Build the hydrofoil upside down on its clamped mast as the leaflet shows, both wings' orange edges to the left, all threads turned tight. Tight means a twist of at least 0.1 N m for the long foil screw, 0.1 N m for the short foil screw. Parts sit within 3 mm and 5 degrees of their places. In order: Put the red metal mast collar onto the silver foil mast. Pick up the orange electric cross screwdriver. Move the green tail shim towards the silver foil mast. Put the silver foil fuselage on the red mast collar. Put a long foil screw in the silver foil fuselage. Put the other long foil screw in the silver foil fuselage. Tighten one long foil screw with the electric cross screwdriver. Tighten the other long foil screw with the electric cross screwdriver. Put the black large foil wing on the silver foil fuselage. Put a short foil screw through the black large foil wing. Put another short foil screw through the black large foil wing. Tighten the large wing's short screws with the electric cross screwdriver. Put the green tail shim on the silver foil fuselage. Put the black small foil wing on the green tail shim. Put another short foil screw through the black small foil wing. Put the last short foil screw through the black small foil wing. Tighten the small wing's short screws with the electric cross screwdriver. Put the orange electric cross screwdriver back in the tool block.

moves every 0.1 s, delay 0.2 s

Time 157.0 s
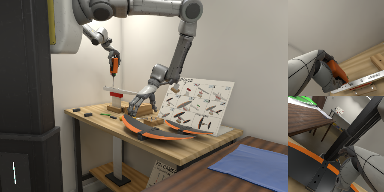C510 R501572520497600498425497433104t506471624i525630623m506631623r489631619e547450509 L445517654498600498439497421036t514476634i526424635m507423635r489434630e361424596

L497491498t504464488
L497497498t504464488r500499500
L498502499t504464488r500501500
L499504499t504464487
L499505499t504464487
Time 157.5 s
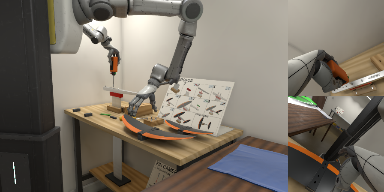C510 R501572519497600498425497433104t506471624i525630623m506631623r489631619e547450509 L445516654498600497439497421036t514475634i526424635m507423636r488433631e360423596

L498505498t504464487r500498500
L498507497t504464488
L498509498t504464488r500499500
L498511499t504465488r500502499
Lt504465488
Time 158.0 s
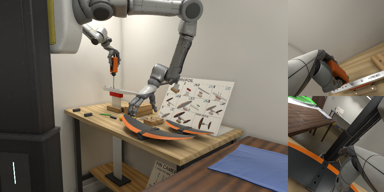C510 R501572519497600498425497433104t506471624i525630623m506631623r489631619e547450509 L445516654499600498439498421036t514475634i526424635m507423636r488432631e360424596

Lt504464488
Lt504464488r501502500
Lt504464488
Lt504464488r500501500
Lt504464488r500498501
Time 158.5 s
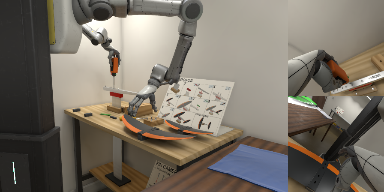C510 R501572519497600498425497433104t506471624i525630623m506631623r489631619e547450509 L445517654499600498439498421036t514476634i526424635m507423635r489434630e360425596

Lt504464488r500497501
Lt504464487r500496501
Lt504464487m500513496
Lt504464487
L497507498t503464487r501498500
Lt503464487
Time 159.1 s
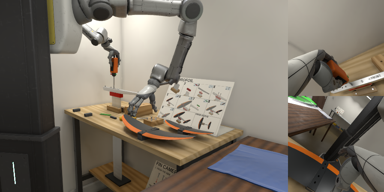C510 R501572519497600498425497433104t506471624i525630623m506631623r489631619e547450509 L445517654499600498440498420036t514475634i525423635m507424635r488434630e360425596

L497506498499501500500t503465488r500499500
L497505498499500500500t503465488r500501500
L497504498499500501500t503465488
L497503497500500501500t503464488r501500500
L497503497500500501500t503464488m499514496r500499500
L497502497500500500500t503465488
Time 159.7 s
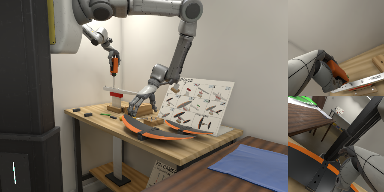C510 R501572519497600498425497433104t506471624i525630623m506631623r489631619e547450509 L445517654499600497442497419036t514475634i525424635m507423635r488434630e360425596

L498501498500500500500t503465488
L498501498499499500500t503464488r501501500
L498500498t503464488
L498499497500499501500t503464488
L498497497500499501500t503464488r500499500
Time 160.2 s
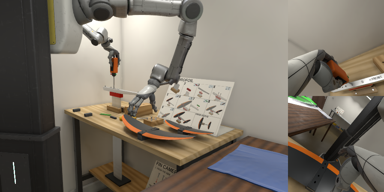C510 R501572519497600498425497433104t506471624i525630623m506631623r489631619e547450509 L445517654499600497444497417036t514475634i526424635m506423636r488434630e360424596

L498494498500499500500t503464488
L498490498t503464488
L498484498t503464487r500502500e504491497
L498482497t503464487e505489496
L498479498t503464487r500501500
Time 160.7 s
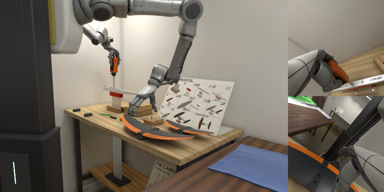C510 R501572520497600498425497433104t506471624i525630623m506631623r489631619e547450509 L445515654499600497445497416036t514475634i526424635m507423636r488433631e360422596

L498482499t503464487r500497500
Lt503464487
Lt503464487r501500500
L498498498t503465488r500504499
Lt503465488r500504499
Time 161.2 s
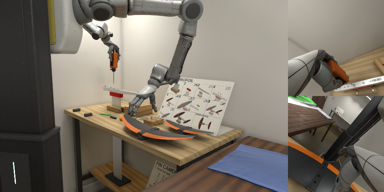C510 R501572519497600498425497433104t506471624i525630623m506631623r489631619e547450509 L445508654499600497445497417036t514475634i526424635m507423636r488432631e360418595

R500502497 Lt503464487r500501500
R503508492 L499498498t503464487r500499500
R506517487 Lt503464487
R509524483 Lt502464487
R510528483 Lt502465487r501502499
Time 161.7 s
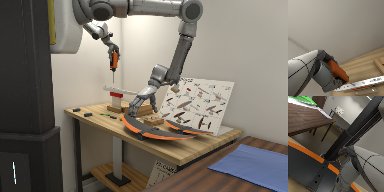C510 R502574519497600498425497433104t506471624i525630623m506631623r489631619e547451509 L445508654499600497445497417036t514475634i526424635m507423636r488433631e360417594

R507530487 Lt502465487
R503527492 Lt502465487
R500521496 Lt502465487
R499514498 Lt502465487r500502500
Lt502465487
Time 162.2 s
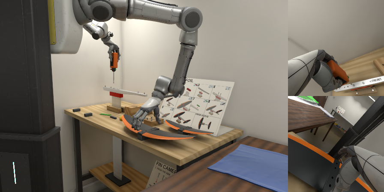C510 R506589512497600498425496433104t506471624i525630623m506631623r489631619e546463509 L445508654499600497445497417036t514475634i526424635m507423636r489433630e360417594

Lt502465487r500501500
Lt502465487r500499500
R499499499 Lt502465488
Lt502465488
Lt502465488r500502499
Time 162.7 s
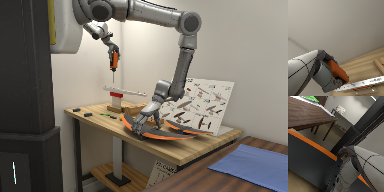C510 R506592512497600498425497433104t506471624i525630623m506631623r489631619e546464509 L445508654499600497445497417036t514475634i526424635m507423636r488433631e360417594

R499499499 Lt502465488
Lt502465487
Lt502465487
Lt502465488
Lt502465488
Ri500498501m500499501r500499501 Lt502465488
Rt500504502i500495504m500496504r500495504 Lt502465488
Ri500495504m500496504r500495504 Lt502465488
Ri500495504m500495504r500495504 Lt502465488m500515495
Ri500494504m500494504r500495504 Lt502465488
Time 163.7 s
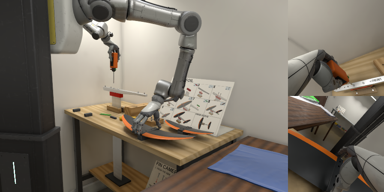C510 R506592512497600498425497433104t507472624i525628625m506629625r489630621e546464509 L445508654499600497445497417036t514475634i526424635m507423636r488433630e360417594

Rt500501500i500494504m500494504r500494504 Lt502465488
Rt501503500i500494503m500495503r500494504 Lt502465488
Rt501505501i500494503m500495503r500494503 Lt502465488
Rt501505501i500494503m500495503r500494503 Lt502465488
Rt501505503i501500500m500495503r500494503 Lt502465488
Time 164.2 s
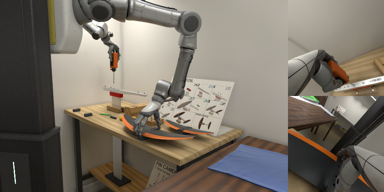C510 R506592512497600498425497433104t507478627i524618632m506620631r489620628e546464509 L445508654499600497445497417036t514475634i526424635m508423636r488433630e360417594

Rt500505503i500501499m500495502r500495502 Lt502465488
Rt500503502i500499500m500499500r500499500 Lt502465488
Rt500507502i500493503m500497500r500498501 Lt502465488
Rt499514503i500489504m500494501r500496501 Lt502465488
Rt499520503i499485504m500491501r500495501 Lt502465488
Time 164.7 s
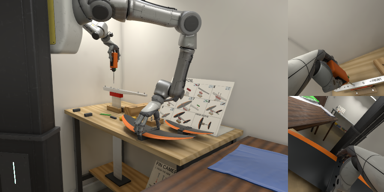C510 R506592512497600498425497433104t508482629i525618632m506616634r489615631e546464509 L445508654499600497445497417036t514475634i526424635m508423636r488433630e360417594

Rt499518503r500494501 Lt502465488
Rt499517502m500490501 Lt502465488
Rt499516502 Lt502465488
Rt498516502 Lt502465488
R498499498t498516502 Lt502465488
R498493498t498516502 Lt502465488
R498485498t498516502 Lt502465488
R499480498t498516502 Lt502465488
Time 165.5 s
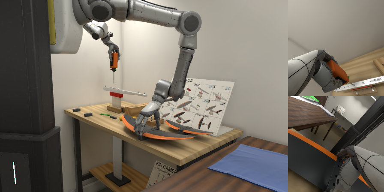C510 R506592512498600498425497433104t508485630i525617633m506616634r489615631e546464509 L445508654499600497445497417036t514475634i526424635m508423636r488433630e360417594

R499479499t498516502 Lt502465488
R498485499t498515502 Lt502465488
Rt498515502i499485504 Lt502465488
Rt497515502 Lt502465488
Rt497515502 Lt502465488
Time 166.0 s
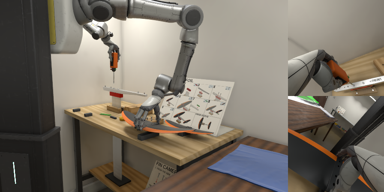C510 R506584511498600498426497433104t508485630i525617633m507616634r488615631e547458507 L445508654499600497445497417036t514475634i526424635m508423636r488433630e360417594

R499497499t497515502 L497497498t502465488
R496489502500501500500t497515502r501494501 L491489494502500499500t502465488
R492479506500503500500t497515502 L482479489505500498500t502465488
R483471514500506500500t497515502r501495501 L472468483508500497500t502465488
R474469522500510500500t497515502 L464460478510500496500t502465488
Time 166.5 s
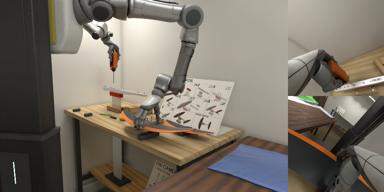C510 R505582513497600498425497434104t508485630i525617633m507616634r489614630e547455506 L443506653500600499445499417036t514475634i526424635m508423636r488433630e355414594

R469467529500512500500t497514502 L459454476511501495500t502464488
R467467531500513500500t497514501m499489501e498486510 L458452475511501495500t502464488e443477490
R467466533501513500500t496514501i498485504e497485511 L458452475511501495500t502464488e445477485
R467467532501513500500t496514501 L459452474511501496500t502464488r501501500
R468467531501514500500t496514501r502495501 L460455475511501496500t502464488
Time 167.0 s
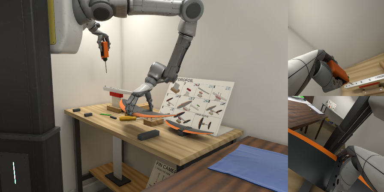C510 R492567526498600498414497450104t508486630i525617633m507616634r489615630e547447509 L426485643507598519445520419036t514476634i526424635m508423636r488434630e326402590

R467467532500514501500t496513501 L463457477510501496500t502464487r500500501
R466469534500514501500t496513502 L470466482507500497500t502464487r500499501e466490482
R465472536501513501500t496513502 L479476487505500498500t503464487m498515495r500498501e478491486
R465478538501513500500t496514502 L489487493t503464488r500497501
R465484540501514500500t496514502 Lt503464488r500497500
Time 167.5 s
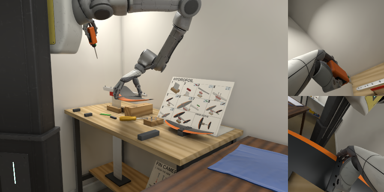C510 R475551543498600499404497472104t508485630i525616633m507616634r489614630e545441516 L409464633515592535447537424036t514476634i526424635m508423636r489433631e304396580

R464490542501514501500t496514502i499486504 Lt503464488
R465494543501514501500t496514502 Lt503464488r500499500
R467496544501513500500t496514502 Lt503464488r500503499
R469497546501513500500t495514501 L497497497501500500500t503464488
R471498548501514500500t495514501 Lt503464487r500501500
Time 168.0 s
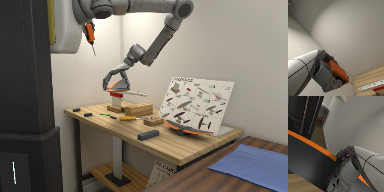C510 R457546564497600499400497496104t508485630i525616633m507615634r489614630e537442534 L408463633515592536446538425036t514476634i526424635m507423636r489433631e303395580

R475498550502514500500t495514501 Lt503464487r500499501
R479498552502513500500t495513502 Lt503464487
R482498553502513500500t495513502 Lt503464487r500498501
R483498553501514500500t495513502 Lt503464487r501497500
R485498553502514500500t496514502 Lt502464487
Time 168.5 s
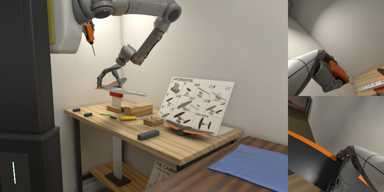C510 R445546590497600500402497520104t508485630i525616633m507616634r489614630e526443551 L407463633515592537446539425036t514476634i526424635m507423636r488433631e303395580

R486497553502513500500t496514501i498487503 Lt502464488r500499500
R487498554502513500500t496514501 Lt502464488r500503499
R487498554501514500500t496514501r501495502 Lt502464488
R488498554502514499500t496513502i498486504m499489502 Lt502464487r500501500
R488497555502513499500t496513502r501493502 Lt502464487
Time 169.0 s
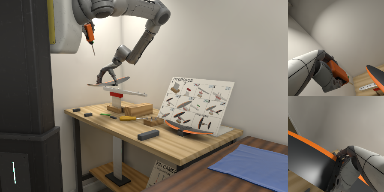C510 R437546617497600501409497542104t508485630i525616633m507616634r489614630e513445564 L407463633515592537446539425036t514476634i526424635m507423636r489433630e303395579

R489498555502513499500t496513502r501492502 Lt502464487r500499500
R489497555502514500500t496514502m500490501 Lt502464487r500499500
R489497554502514500500t496514502r502494501 Lt502464487
R490497550502513499500t496514502i499487503 Lt502464487r500501500
R491497545502511499500t496514502 Lt502464487
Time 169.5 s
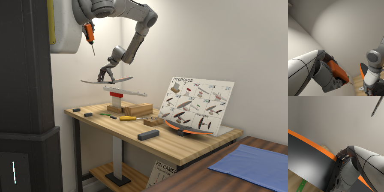C510 R431546646497600501422497563104t508484630i525616633m507615635r489613632e495448575 L407463633515592537446539425036t514476634i526424635m507423636r488433631e303395579

R493497536502509499500t496514502 Lt502464487
R495497526502507499500t496514502 L500498498t502464487r501499500
R498497514502504499500t496514502 Lt502464487
Rt496514502 Lt502464487
R502497499t496514502 Lt502464487r500501500
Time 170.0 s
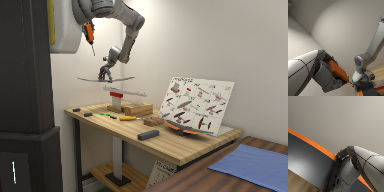C510 R426546665498600502434497575104t508484630i525615633m507615635r489613631e481451580 L407463633515592537446539425036t514476634i526424635m507423636r489433631e303395579

Rt496514502 Lt502464487r500502500
Rt496514502m499490501 Lt502464487r500501500
Rt496514502 Lt502464487r500499500
Rt496514502 Lt502464487r500498500
Rt496514502 Lt502464487r500499500
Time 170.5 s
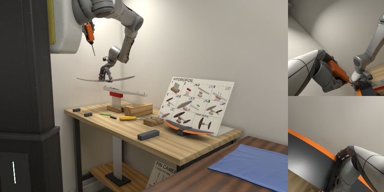C510 R427546666498600503434497575104t508484630i525615633m507615635r489613631e481452580 L407463633515592537446539425036t514476634i526424635m507423636r489433631e303395579

Rt496514502 Lt502464487r500502500
Rt496514502 Lt502464487
Rt496514502 L501498497t502464487r501500500
R501497497t496514502 L502498497t502464487r500497501
Rt496514502 Lt502464487
Rt496514502 Lt502464487r500499500
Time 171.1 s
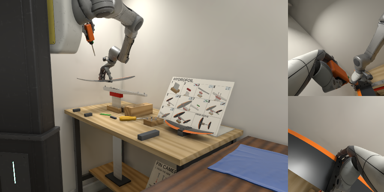C510 R427546666499600503434497575104t508484630i525615633m507615635r489613631e481451580 L407463633515592537446539425036t514476634i526424635m507423636r489433631e303395580

R501497498t496514502 Lt502464487
Rt496514502 Lt502464487
R502500500t496514502 Lt502464487r500501500
R505506503501502500500t496514502 Lt502464487
R508512505t496514502 Lt502464487
